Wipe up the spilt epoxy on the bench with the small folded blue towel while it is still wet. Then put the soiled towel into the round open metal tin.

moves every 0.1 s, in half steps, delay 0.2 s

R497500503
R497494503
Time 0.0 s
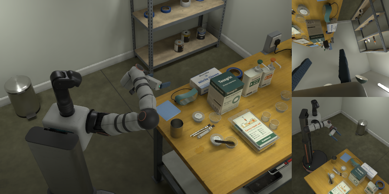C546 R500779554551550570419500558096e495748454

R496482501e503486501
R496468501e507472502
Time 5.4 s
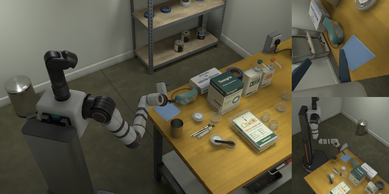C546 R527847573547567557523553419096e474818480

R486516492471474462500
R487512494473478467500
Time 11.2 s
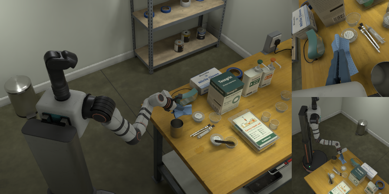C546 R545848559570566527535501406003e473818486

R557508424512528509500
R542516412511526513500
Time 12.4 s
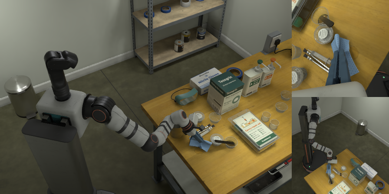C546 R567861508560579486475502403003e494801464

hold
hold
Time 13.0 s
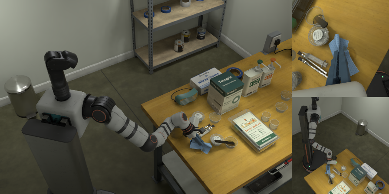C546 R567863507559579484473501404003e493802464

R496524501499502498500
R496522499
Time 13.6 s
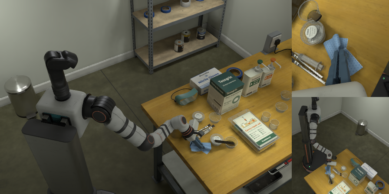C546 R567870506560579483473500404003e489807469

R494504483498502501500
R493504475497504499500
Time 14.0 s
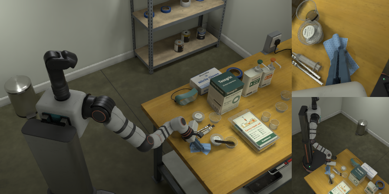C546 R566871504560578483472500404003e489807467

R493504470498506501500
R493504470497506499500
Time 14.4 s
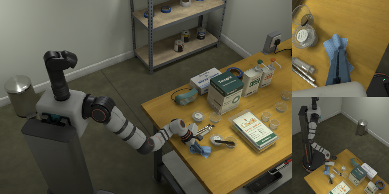C546 R565871499561577481470500405003e489805463

R495488481
R498472488
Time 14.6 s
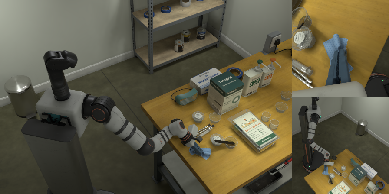C546 R565871496561576480469500405003e490804460

R496462484499504496500
R492460471498506494500
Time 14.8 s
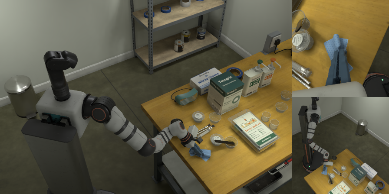C546 R565869494561577479468500405003e491802458

R487474454497506492500
R486490445495508491500
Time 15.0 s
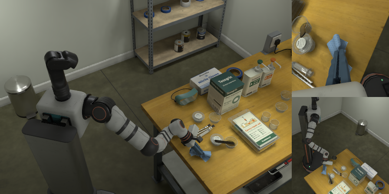C546 R565865492562575478467500406003e494796455

R491496463
R495498487
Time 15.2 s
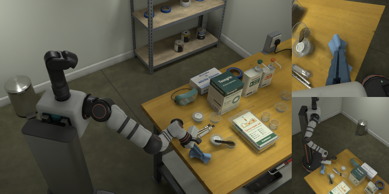C546 R563863487564573476465500406003e498787451

R497498499500502500500
hold
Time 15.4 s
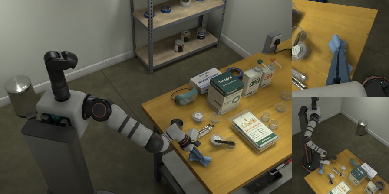C546 R563863483565572474463500407003e499783450

hold
hold
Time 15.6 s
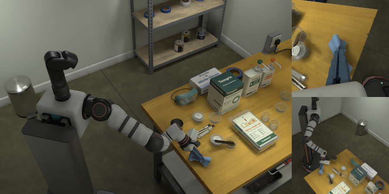C546 R563863483564572474463500407003e500783450

hold
hold
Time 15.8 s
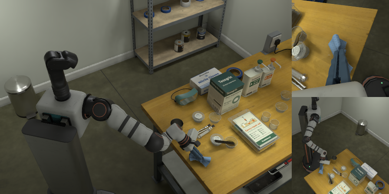C546 R563863483564572474463500407003e500783450

hold
R496498501
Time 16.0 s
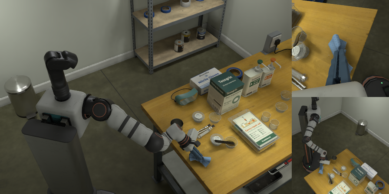C546 R563863483564572474463500407003e500783450

hold
R498498501
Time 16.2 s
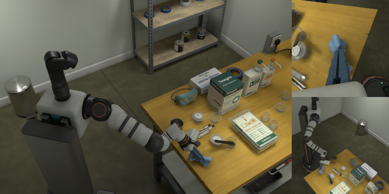C546 R563863483564572474463500407003e500783450

hold
hold
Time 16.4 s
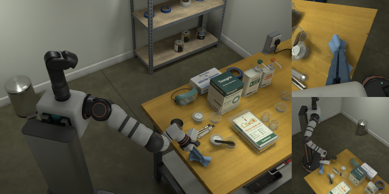C546 R563863483564572474463500407003e500783450

hold
hold
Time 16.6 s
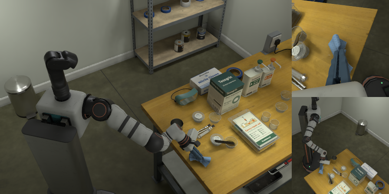C546 R563863483564572474463500407003e500783450

hold
hold
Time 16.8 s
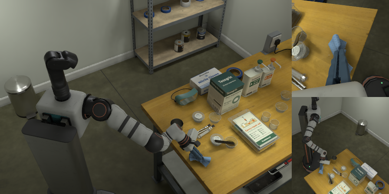C546 R563863483564572474463500407003e500783450

hold
hold
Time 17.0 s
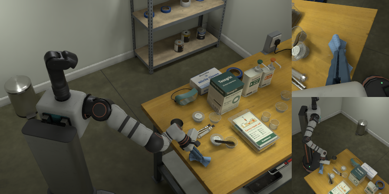C546 R563863483564572474463500407003e500783450

hold
hold
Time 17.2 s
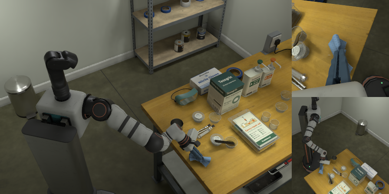C546 R563863483564572474463500407003e500783450

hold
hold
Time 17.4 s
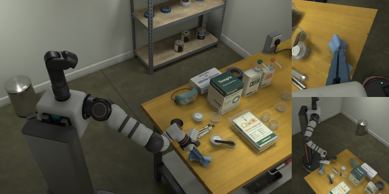C546 R563863483564572474463500407003e500783450

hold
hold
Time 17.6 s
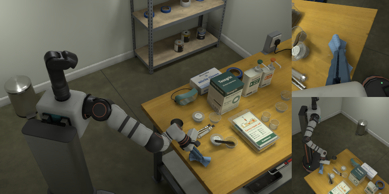C546 R563863483564572474463500407003e500783450

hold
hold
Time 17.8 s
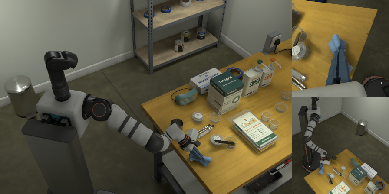C546 R563863483564572474463500407003e500783450

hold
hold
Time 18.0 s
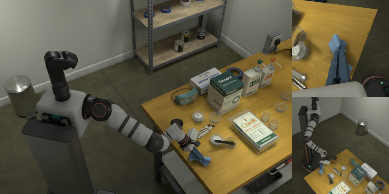C546 R563863483564572474463500407003e500783450

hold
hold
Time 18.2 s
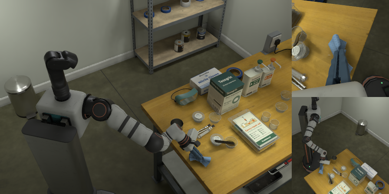C546 R563863483564572474463500407003e500783450

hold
R486508486499504496500
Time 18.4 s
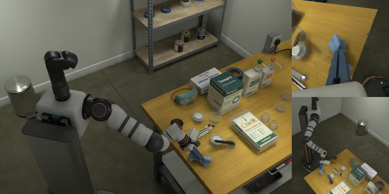C546 R563863483564572474463500407003e500783450

R477518472498508494500
R482524475498508494500
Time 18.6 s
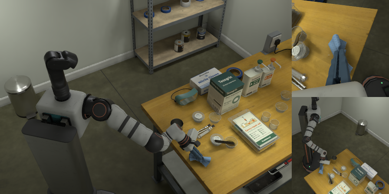C546 R562863483565572474462500407003e500783450

R491526482
R497524492
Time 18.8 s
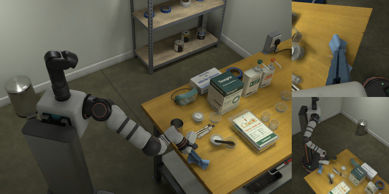C546 R560865480565570471459500409003e497787448

R498518501
R498512507
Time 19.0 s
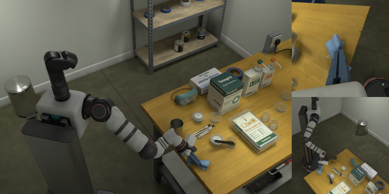C546 R560868478565570470458500409003e493792447

R500506511
R502504518501498504500
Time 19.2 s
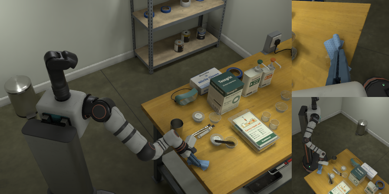C546 R560870478565569470458500409003e491796448

R505504526502496506500
R507504530504494505500
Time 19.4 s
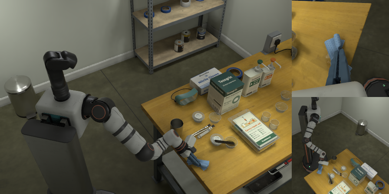C546 R560870479566569470459500409003e490798449

R507504530504494505500
R507504530504494505500
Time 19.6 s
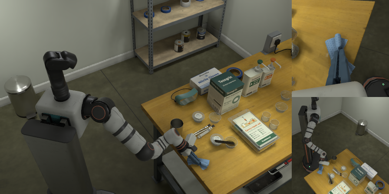C546 R560870482565571471460499408003e490798450

R507504530502496506500
R507504530502496506500
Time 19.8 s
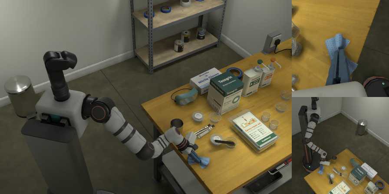C546 R561871484564572473462500407003e490799451

R507504531504496505500
R507504530504494505500
